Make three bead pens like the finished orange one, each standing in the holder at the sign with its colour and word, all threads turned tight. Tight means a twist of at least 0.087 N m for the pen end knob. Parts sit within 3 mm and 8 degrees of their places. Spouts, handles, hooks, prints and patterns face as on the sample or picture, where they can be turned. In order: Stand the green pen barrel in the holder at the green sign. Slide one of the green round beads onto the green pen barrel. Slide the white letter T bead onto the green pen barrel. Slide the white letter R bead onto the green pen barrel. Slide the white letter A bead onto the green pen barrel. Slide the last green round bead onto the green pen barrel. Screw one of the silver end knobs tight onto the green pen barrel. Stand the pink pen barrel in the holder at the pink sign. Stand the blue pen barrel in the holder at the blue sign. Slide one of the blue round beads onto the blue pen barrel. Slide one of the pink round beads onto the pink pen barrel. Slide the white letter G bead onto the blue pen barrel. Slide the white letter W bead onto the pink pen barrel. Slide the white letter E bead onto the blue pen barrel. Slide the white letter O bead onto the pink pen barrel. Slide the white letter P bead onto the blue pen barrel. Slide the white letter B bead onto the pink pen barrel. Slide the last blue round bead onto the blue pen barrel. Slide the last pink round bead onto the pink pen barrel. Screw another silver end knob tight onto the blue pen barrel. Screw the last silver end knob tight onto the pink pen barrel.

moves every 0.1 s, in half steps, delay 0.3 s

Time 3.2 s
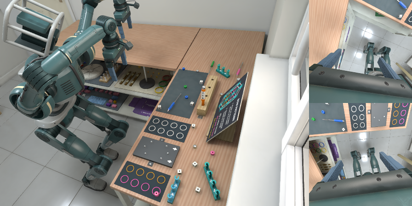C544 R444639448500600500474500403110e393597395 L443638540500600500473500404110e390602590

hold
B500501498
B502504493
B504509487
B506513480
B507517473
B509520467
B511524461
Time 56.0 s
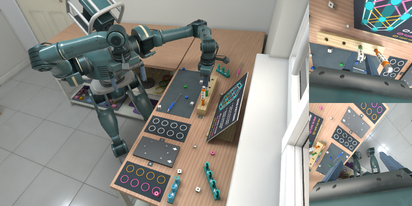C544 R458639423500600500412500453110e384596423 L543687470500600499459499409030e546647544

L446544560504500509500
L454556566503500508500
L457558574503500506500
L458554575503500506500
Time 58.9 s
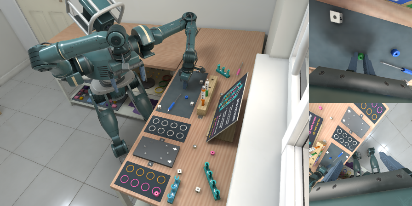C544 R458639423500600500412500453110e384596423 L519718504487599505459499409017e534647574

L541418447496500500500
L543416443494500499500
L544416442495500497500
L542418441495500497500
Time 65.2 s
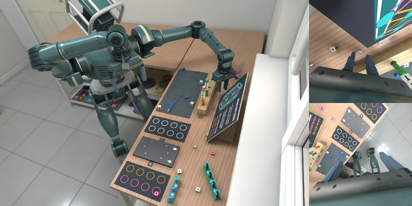C544 R458639423500600500412500453110e384596423 L568710479500600499407500464030e544651551

L500536500
L500520500
hold
hold
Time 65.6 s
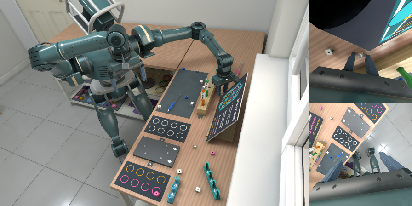C544 R458639423500600500412500453110e384596423 L568718480500600499407500464030e544653551

L500500500500500500470
hold
hold
hold
hold
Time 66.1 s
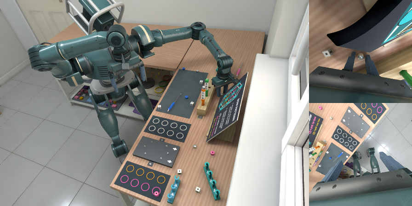C544 R458639423500600500412500453110e384596423 L568719480500600499407500464025e544653551

hold
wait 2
L498480499500494500500
L496458498500486500500
L493448496500468500500
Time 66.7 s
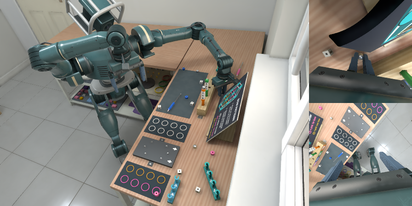C544 R458639423500600500412500453110e384596423 L568719480500600499407500464015e544653551

L491450495500450500500e502486501
L488452496500440500500
L487454495500440500500
L485456494502440501500
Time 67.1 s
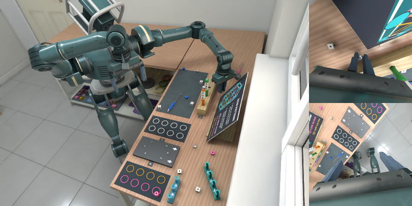C544 R458639423500600500412500453110e384596423 L567709479500600499417499444015e544651551

L483454493502438501500
L481450493500438500500
L480448492500440500500
L478444491499438502500
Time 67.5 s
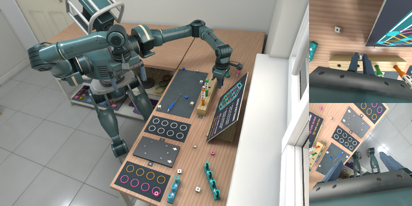C544 R458639423500600500412500453110e384596423 L563699478500600500451500413015e545650551

L473440491499438502500
L472440490500440500500
Re500502500 L472442490500440500500e502484483
L472450490500438500500e502482483
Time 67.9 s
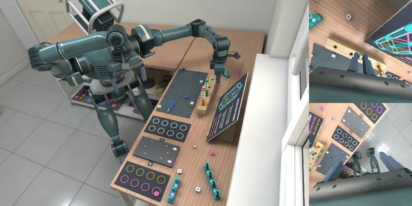C544 R458639423500600500412500453110e384596423 L558687476500600499494499400015e545648549

L469456491500438500500
L469474491502440501500
L472488490501442503500
L478498491499454502500
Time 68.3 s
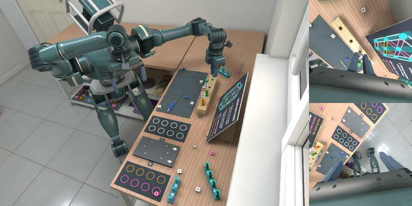C544 R458639423500600500412500453110e384597423 L552676474500600499538499408015e546645545

L485502494500470500500
L492502498500484500500
hold
hold
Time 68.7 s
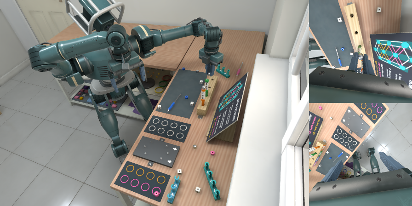C544 R458639423500600500412500453110e384597423 L548674473499600499565500424015e546645544

hold
L496502498
L493504496
L490504493
L490504493
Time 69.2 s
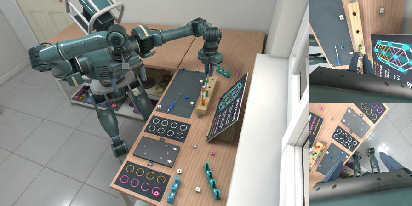C544 R458639423500600500412500453110e384597423 L547675472499600499569500427015e546645543

L491506495
L495508497
L498508499
L500508500
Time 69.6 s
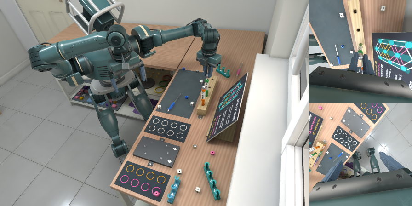C544 R458639423500600500412500453110e384597423 L545676471499600499568500427015e546645542

L502508501
L500508500
L500508500
L500506500
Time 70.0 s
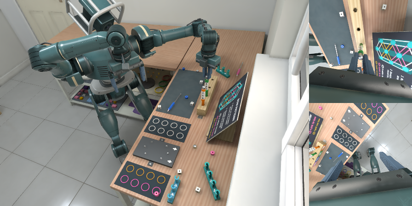C544 R458639423500600500412500453110e384597423 L544677471499600499568500427015e546645543

L500506500
L499506502
L500500500500500500500
L500500500
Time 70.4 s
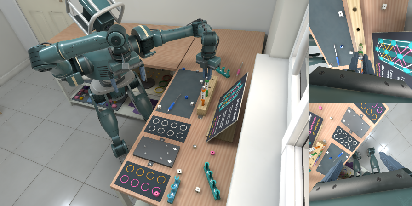C544 R458639423500600500412500453110e384597423 L545679471500600499568499427015e546646543

hold
hold
L500500500502500501500
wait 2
L497500501502546501500
L498500499503590499500
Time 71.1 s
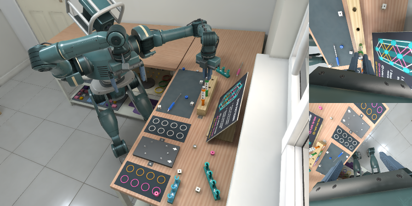C544 R458639423500600500412500453110e384597423 L545679471500600499568499427015e546646543

L498500499503608499500
L500500500502610501500
L500500500502612501500
L500500500502610501500
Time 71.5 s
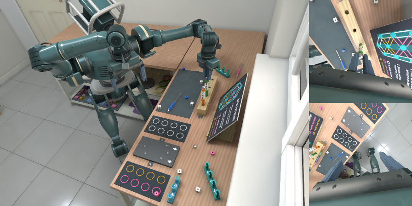C544 R458639423500600500412500453110e384597423 L544679471501600500533499405015e546646542

L500500500502610501500e499496497
L500500500502610501500
L500500500502612501500
L500500500502612501500
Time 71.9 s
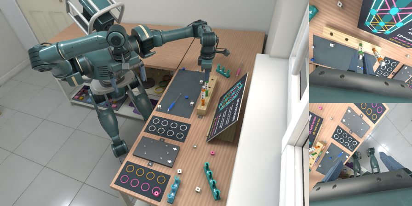C544 R458639423500600500412500453110e384597423 L544679470501600499453500412015e546647542

L500500500500610500500
L500500500500610500500
L500500500500612500500e498496504
L500500500500612500500
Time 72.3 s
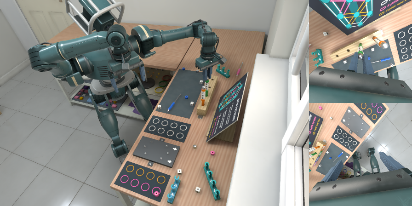C544 R458639423500600500412500453110e384597423 L544679470500600499403500475015e546647542

L500500500500610500500
L500500500501608498500
L500500500501612498500
L500500500500612500500
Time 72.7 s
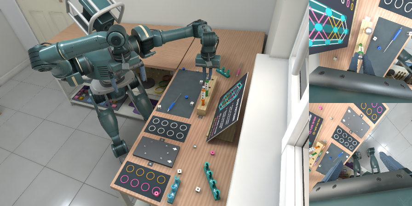C544 R458639423500600500412500453110e384597423 L544679470500600498416501554015e546647542

L500500500500610500500e498496504
L500500500500610500500
L500500500500610500500
L500500500500610500500
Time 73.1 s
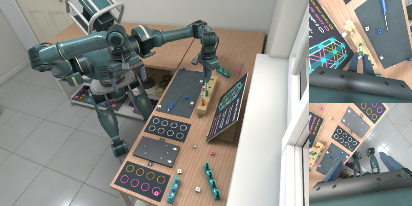C544 R458639423500600500412500453110e384597423 L544679470500600499472501596015e546648542

L498500499498610499500
L498500499498610499500
L500500500500600500500
L500500500499584502500
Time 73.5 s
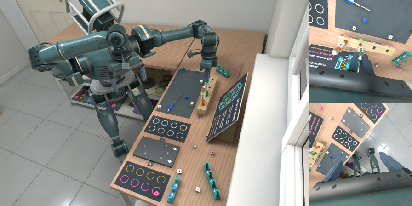C544 R458639423500600500412500453110e384596423 L544679470499600499559501581015e546647542

L500500500499562502500e499496502
L500500500500542500510
L498498499500522500500
hold
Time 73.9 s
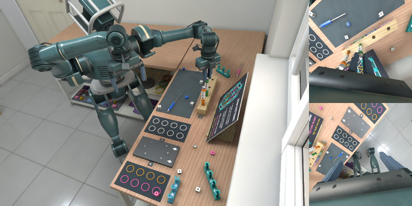C544 R458639423500600500412500453110e384596423 L544679470499600500597501525015e546648542

L500500500
L502500501500492500500
L500500500500454500500
L500500500500412500500
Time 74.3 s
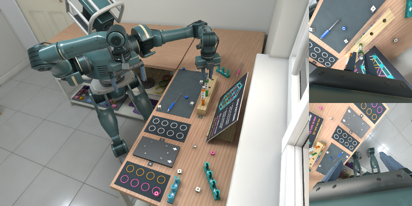C544 R458639423500600500412500453110e384596423 L544679470499600500599501511025e546647542

L500500500500390500500
L500500500500386500500
Re500502500 L500500500500388500500e500494504
L500500500500388500500
